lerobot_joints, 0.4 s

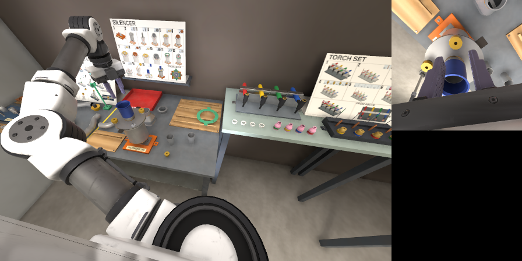R joints -77 105 80 61 81 106 132, 675 446 282, -1 0 -100, 89 -47 -1, 35. Torso joints 561. Base. Head 11 49. Camera 247 16 610, 65 13 -75, 20 -98 0
{"j1.pos": -77.2, "j2.pos": 105.1, "j3.pos": 79.9, "j4.pos": 60.8, "j5.pos": 81.4, "j6.pos": 106.4, "j7.pos": 131.6, "grip.pos": 31, "t1.pos": 560.5, "forward.pos": 0.0, "left.pos": 0.0, "turn_left.pos": 0.0, "pan.pos": 11.4, "tilt.pos": 48.6}

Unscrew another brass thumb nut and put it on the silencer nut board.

{"j1.pos": -78.1, "j2.pos": 102.5, "j3.pos": 81.3, "j4.pos": 63.1, "j5.pos": 83.1, "j6.pos": 103.6, "j7.pos": 133.1, "grip.pos": 31, "t1.pos": 560.6, "forward.pos": 0.0, "left.pos": 0.0, "turn_left.pos": 0.0, "pan.pos": 11.3, "tilt.pos": 48.6}
